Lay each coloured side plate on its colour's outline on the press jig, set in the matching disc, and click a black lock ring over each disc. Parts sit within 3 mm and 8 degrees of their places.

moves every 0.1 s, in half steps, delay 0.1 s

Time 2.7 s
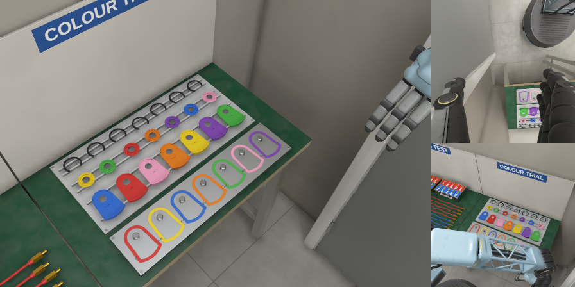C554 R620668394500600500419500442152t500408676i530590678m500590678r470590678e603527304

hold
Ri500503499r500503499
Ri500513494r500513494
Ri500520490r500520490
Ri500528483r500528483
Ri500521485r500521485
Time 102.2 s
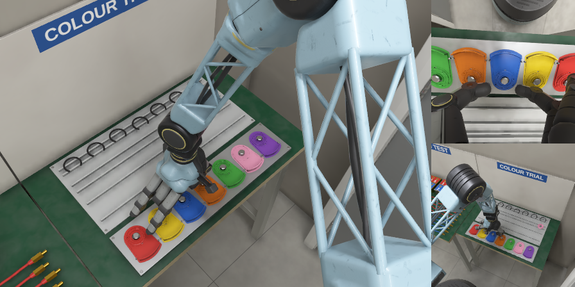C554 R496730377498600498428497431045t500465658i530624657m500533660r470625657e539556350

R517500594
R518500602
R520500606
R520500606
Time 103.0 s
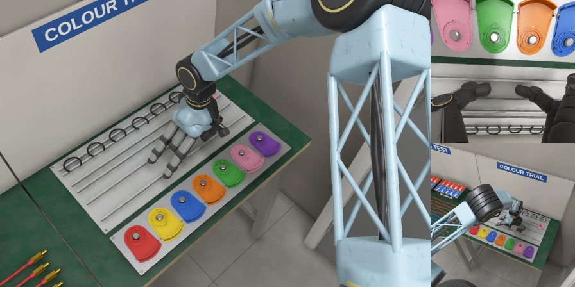C554 R503729416498600497428497431045t500465658i530624657m500533660r470625657e556572362

R518500606502500498500
R520500604
R518500604
R520502604
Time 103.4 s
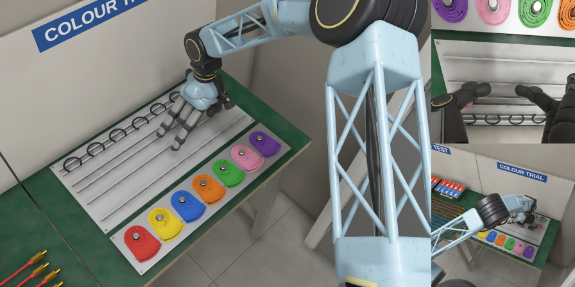C554 R507729437499600497428497431045t500465658i530624657m500533660r470625657e558584367

R518506602
R515514592
R513522576
R509524551
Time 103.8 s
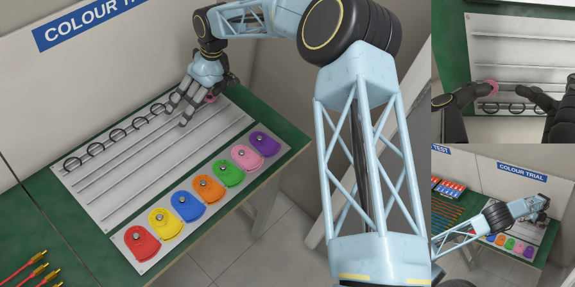C554 R511730457498600497428497431045t500465658i530624657m500533660r470625657e557599372

R505518527
R501510510
hold
hold
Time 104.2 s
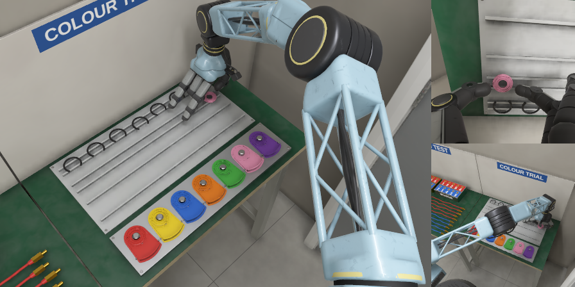C554 R512734465499600498428497431045t500465658i530624657m500533660r470625657e555608374

R498498498502500500500
hold
R500500500
hold
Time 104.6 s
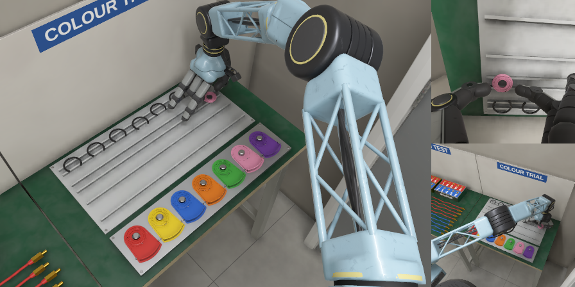C554 R512734464499600499428498431045t500465658i530624657m500533660r470625657e555607374

hold
R500502498
R500506498
R502512500
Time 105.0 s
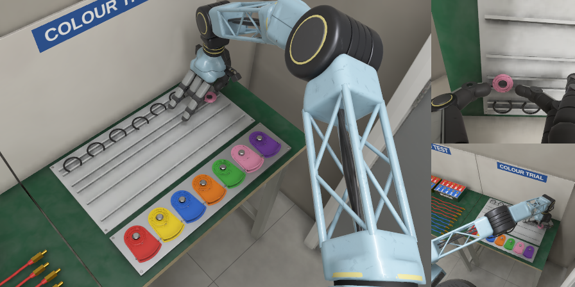C554 R512734465499600499428498431045t500465658i530624657m500533660r470625657e555607374

R500514500t500503500m500498500
R500512500t500507500m500495500e504512502
R500506500m500495500e504508502
R502502500m500495500e506504501
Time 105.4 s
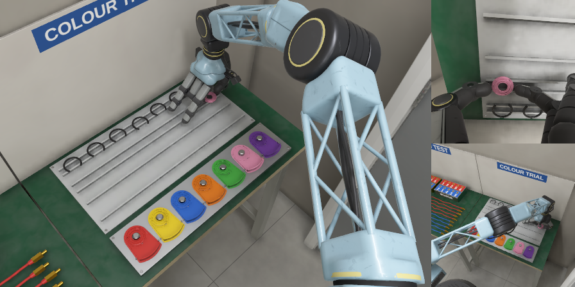C554 R512737464499600499428498431040t500467658i530624657m500531660r470625657e555609375

Rt500498500m500499500
Rt500500499i500498502m500496498r500499501
Ri500493506m500495498r500495504
Rt500502499r500493506
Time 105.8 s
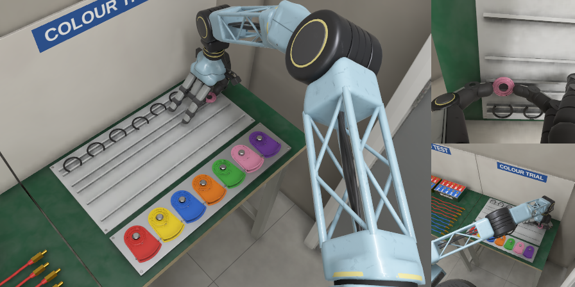C554 R513737464499600499428498431036t500469658i530624658m500529660r470624657e556610375

R500496500i500492506m500497499r500493505
R500486500i500494504m500498499r500494505
R500472496r500495503
R503458490t500501500
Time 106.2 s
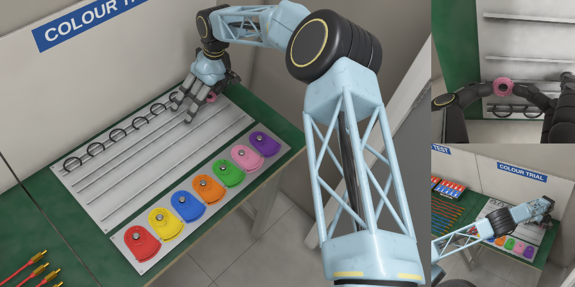C554 R513736464499600499428498431035t500469658i530615665m500528660r470616664e556609375

R510460475i500501500r500499500
R520476454i500502499m500499500r500502499
R531490433i500502498r500503498
R538496417i500502498
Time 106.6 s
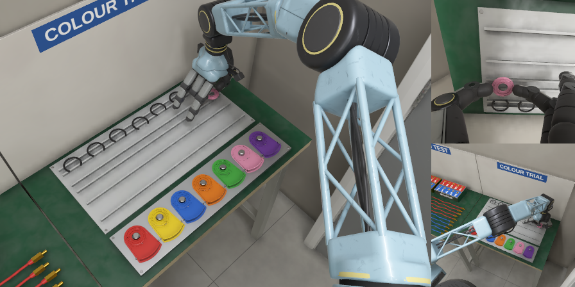C554 R514730460499600499428498431035t500469658i530615665m500528660r470614665e560599372

R543498408r500502499
R543500406i500502498r500502499
R541500405i500502499r500501499
R539500405496500502500r500502498
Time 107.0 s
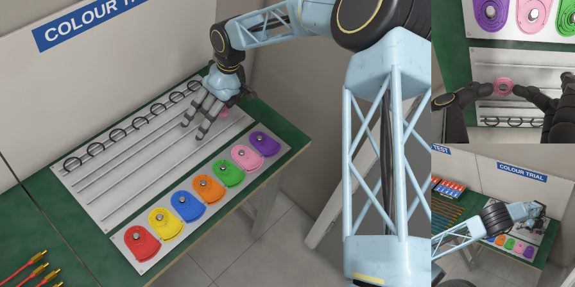C554 R523729442499600500428499431035t500469658i530616663m500528660r470618663e568584367

R541500405r500502498
R543502408r500501499
R538508417e526464476
R529516432i500500499
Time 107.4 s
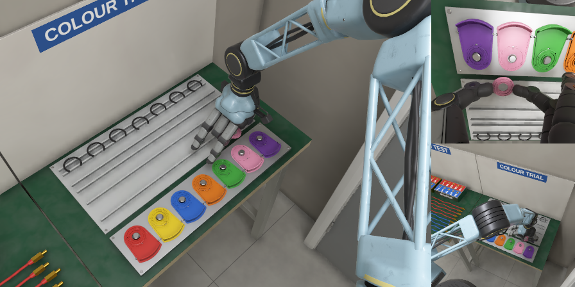C554 R531729423498600499427498431035t500469658i530618663m500528660r470619662e574572361

R520518456
R510514477i500501499
R503508492
R500504498t500501499
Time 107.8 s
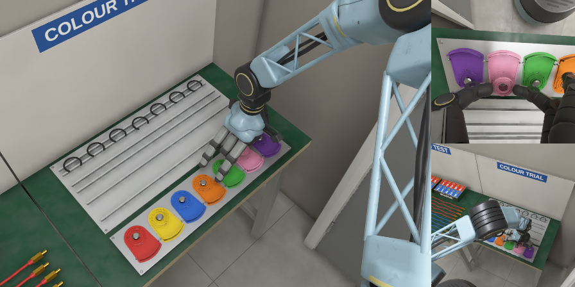C554 R535732413498600498428497431035t500469658i530618662m500528660r470618662e576569359

hold
hold
R500504500
R502508500
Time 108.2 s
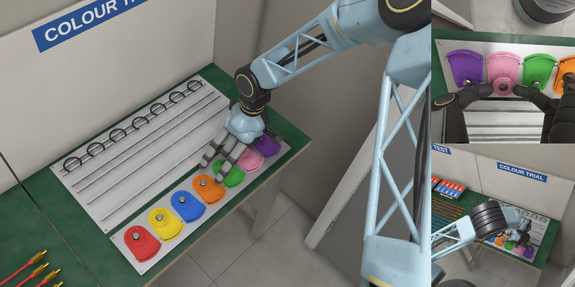C554 R535733412498600498428497431035t500470658i530619662m500528660r470618662e576570359

R502514500
R502514500
R500512500
R500508500
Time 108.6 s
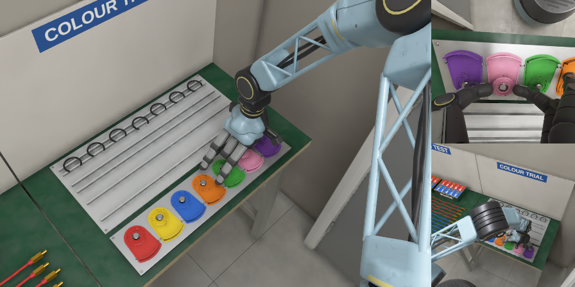C554 R536735412498600498428497431035t500470658i530619662m500528660r470618662e576571360

hold
hold
hold
Rm500499500
Rt500500499m500499500
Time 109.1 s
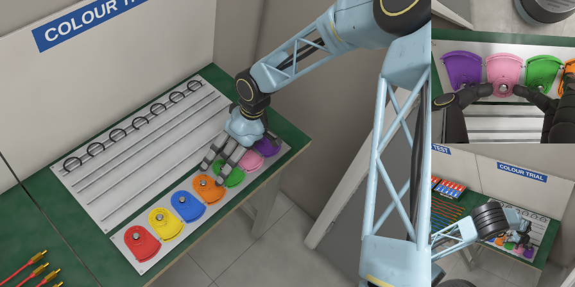C554 R536736413498600498428497431035t500470658i530619662m500528660r470618662e576572360

R500498500t500499500m500501500
hold
Rt500498501m500502500
Rt500496501i500503498m500504500r500503497
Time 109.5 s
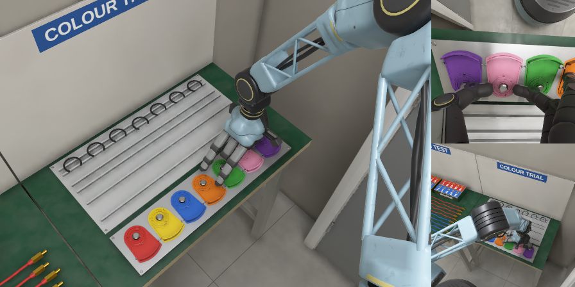C554 R536736413498600498428497431036t500469657i530619662m500529660r470618662e576572360

Rt500496500i500504496r500505496
Rt500497500i500504497r500505496
Ri500502498
Ri500505496r500502499
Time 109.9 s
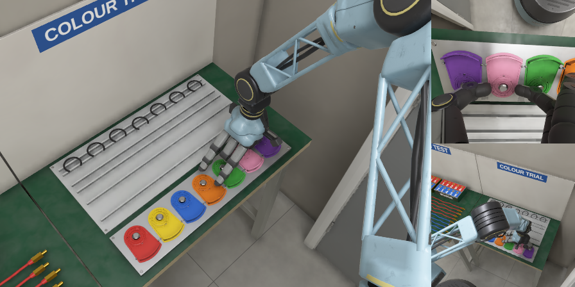C554 R536736413498600498428497431043t500466658i530621660m500532661r470623658e576572360

hold
Ri500502498
R500496500t500498500m500502499
R500488500r500502498
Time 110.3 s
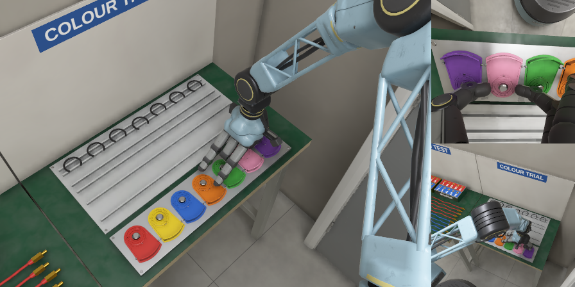C554 R536736413498600498428497431044t500465658i530625657m500533661r470623658e576572360

R496476500
R490464499m500501500
R472466495
R446480493
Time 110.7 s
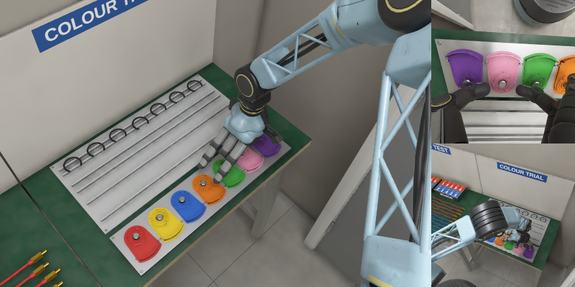C554 R535732413498600498428497431047t500464658i530624657m500534660r470623659e576569358

R421494490500502500500
R403500489
R395500486502500500500
R391500486502500502500
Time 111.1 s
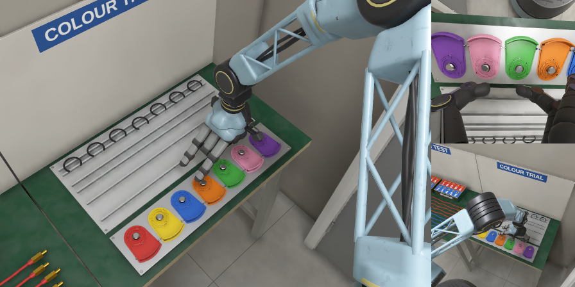C554 R521729411498600498427497432048t500464658i530624657m500534660r470623659e566567359

R391500488
R393498488
R393498488502500500500
R391500486
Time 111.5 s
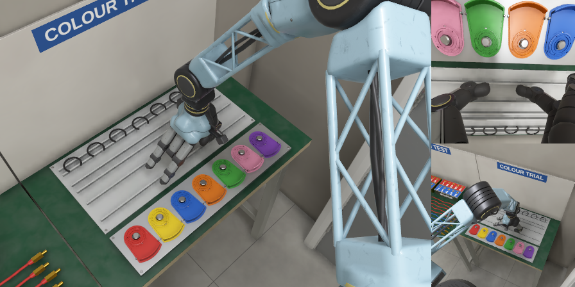C554 R499729408497600499427497432048t500464658i530624657m500534660r470623659e552568360

R391500488502502502500
R391500488502502502500
R393498488
R391500486
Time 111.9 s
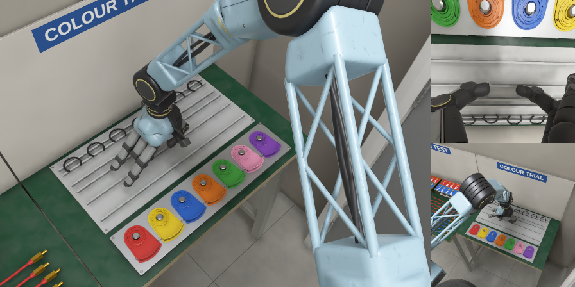C554 R477729406497600500426497433048t500464658i530624657m500534660r470623659e536571359

R393500486502500502500e436522496
R393500488e436522494
R393500486502502502500e434524492
R391500488e431526487
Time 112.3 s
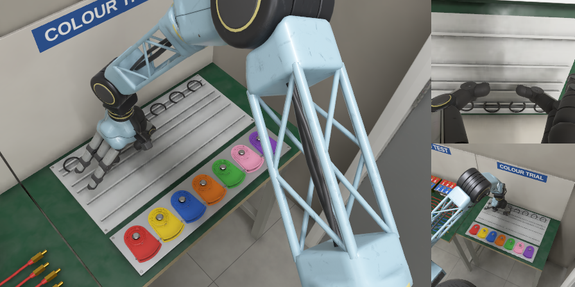C554 R455729403496600501426498433048t500464658i530624657m500534660r470623659e523575358

R393502488502500500500e431532487
R395504488502500500500e433536488
R405512489
R421522490502502502500
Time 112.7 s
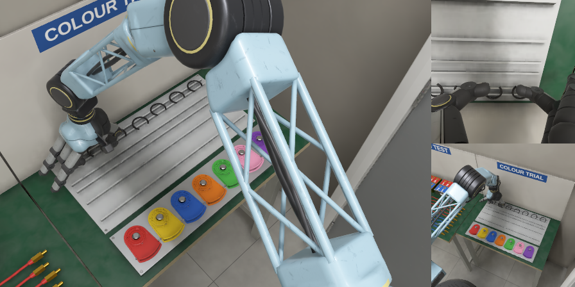C554 R433730401496600501426498433048t500464658i530624657m500534660r470623659e509582356

R448524493
R474518496
R492508499
hold
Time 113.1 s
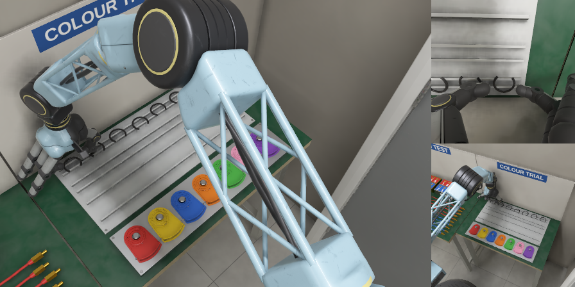C554 R421734399496600502425498434048t500464658i530624657m500534660r470623659e500589355

R500500500
hold
hold
R500504500
R500508500
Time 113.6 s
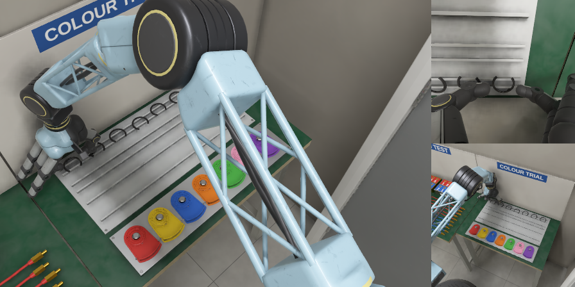C554 R421734399495600502425498434048t500464658i530624657m500534660r470623659e500589355

R500512500
R500512500t500501500m500498500r500502498
R500510500t500504500m500495500
R500506500
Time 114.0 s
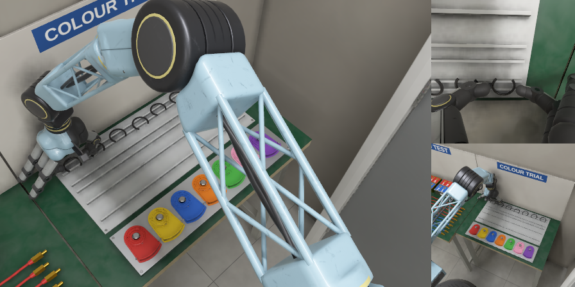C554 R421737399495600502425498434047t500464658i530624657m500534660r470623659e499590355

Rm500495500r500502498
Rt500505500m500495500
Rt500503499i500499501m500497499r500502498
Ri500494505m500496498r500498501
Ri500493506r500496503
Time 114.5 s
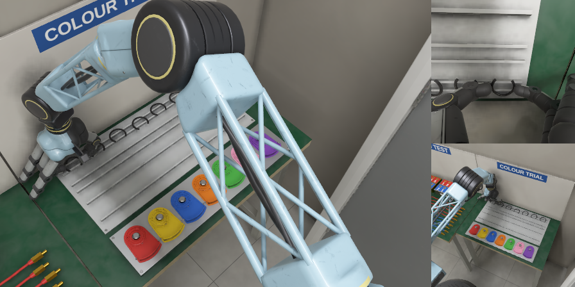C554 R421737399495600502425498434041t500467658i530624658m500531660r470621660e499591355

R498496500i500492506m500497498r500496503
R500488500i500493505m500497499
R502474498502498500500t500502499r500503497
R507460495502496500500m500498499r500505496
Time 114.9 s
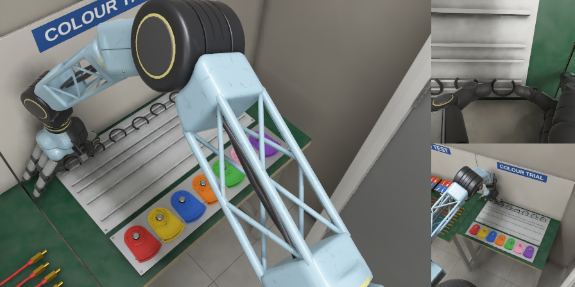C554 R421736399495600502425498434041t500467658i530614665m500531660r470612667e499590355

R514460483500490500500i500501500r500507495
R527474470498480500500t500501500i500502499
R542490458500472498500r500506495
R551498449500466498500i500502498
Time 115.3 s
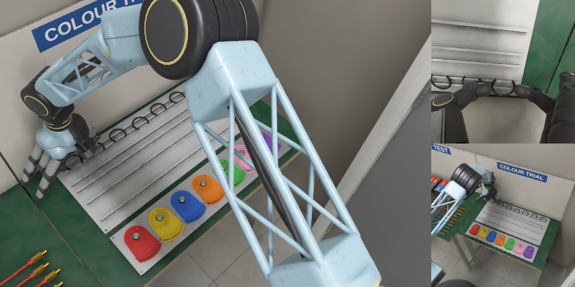C554 R425729395495600502432498427041t500467658i530615665m500531660r470618663e503583354

R554498443500462500500m500498500
R556500443498460500500r500499500
R558500443498460500500
R556500441500460498500
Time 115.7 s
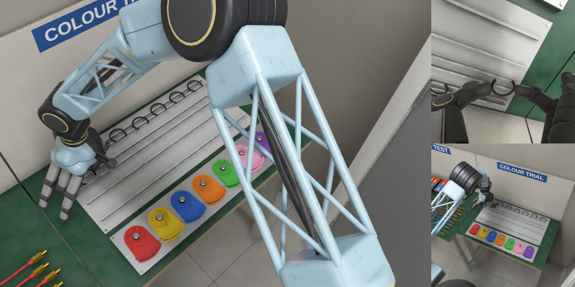C554 R435729384495600501454499411041t500467658i530617663m500531660r470618662e510575353

R556500441500460498500i500501499
R556500441500460498500r500501500
R558500441498462498500e538478502
R556500441498462498500e536478499
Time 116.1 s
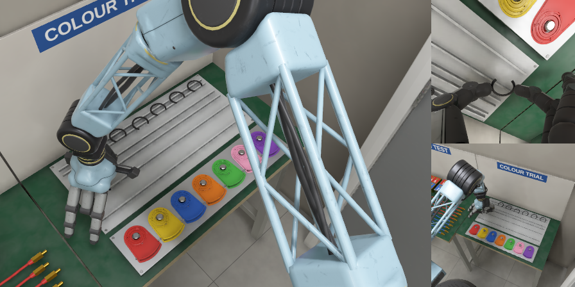C554 R447729372495600501481500402041t500467658i530618662m500531660r470619662e516568352

R558500443498462498500
R556500441498460500500
R556500443500460500500r500501499
R556504443500462500500
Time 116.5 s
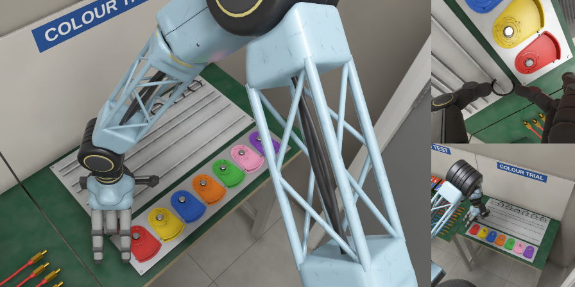C554 R458729360496600499509499400041t500467658i530618662m500531660r470619662e522563351

R549508448500466498500
R540516456498472498500i500501500r500499500
R527518470498480498500
R515516485
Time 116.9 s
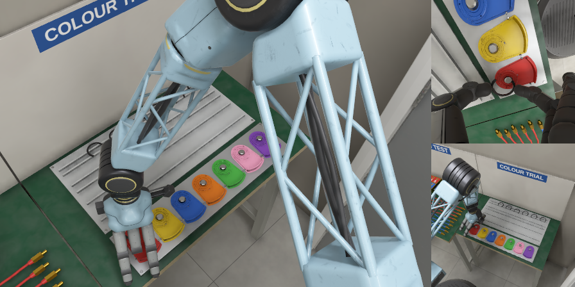C554 R468731350496600498531500405041t500467658i530620661m500531660r470618662e524559349

R505508494500496500500i500501499
R500504498
hold
hold
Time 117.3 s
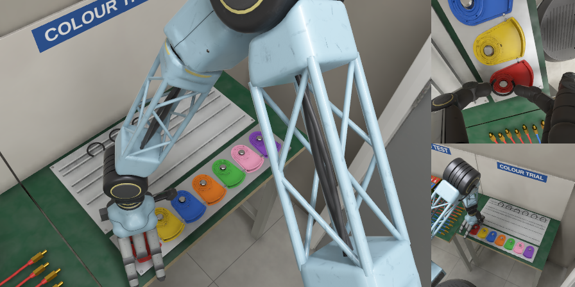C554 R469733349497600498534499406041t500467658i530618663m500531660r470618662e523560349

R500504500
R500508500
R500512500
R502514500
R502516500
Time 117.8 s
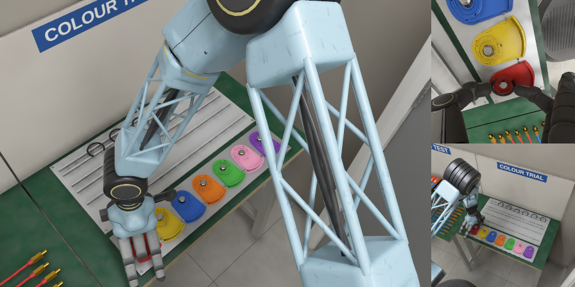C554 R468734349497600498534499406041t500467658i530618663m500531660r470618662e522561349

R500516500
R500520502
R500526502
R500528502
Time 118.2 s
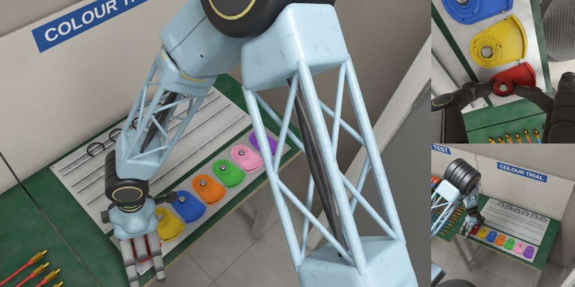C554 R469736349497600498534499406042t500467657i530618663m500532659r470618662e520563350

R500532500
R500534500
R500536500
hold
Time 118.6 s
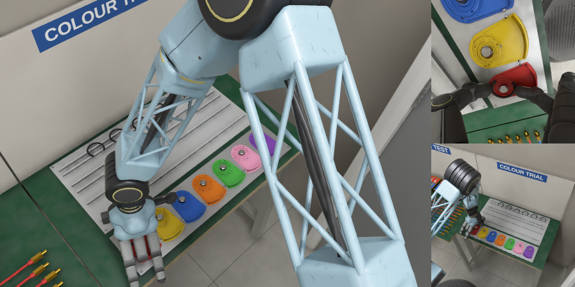C554 R469737349497600498534499406043t500467655i530618663m500532656r470618662e520563350

hold
R502524500
R502512500
R502500500
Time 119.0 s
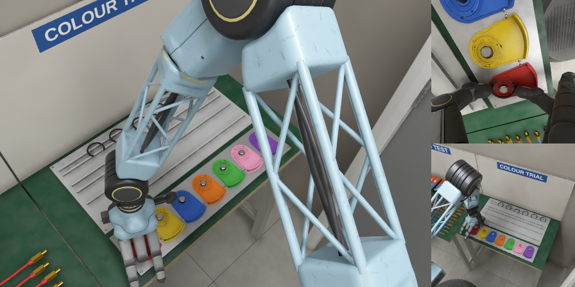C554 R469737349497600497534499406043t500467655i530618663m500533655r470618662e521564351

R500492500
R500490500
R500490500
R500492500
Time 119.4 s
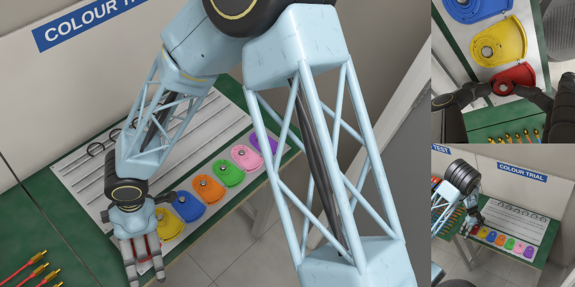C554 R469736349497600498534499406041t500466658i530618663m500531660r470618662e521562350

hold
hold
hold
R500504500
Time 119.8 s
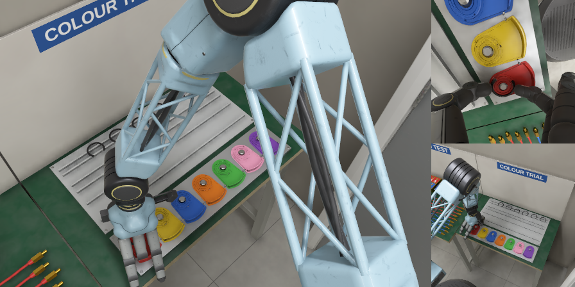C554 R469735349497600498534499406041t500467658i530618663m500531660r470618662e521561349

R500506500m500499499
Ri500501499m500499500
Rt500499500i500501500m500501500
Ri500501500
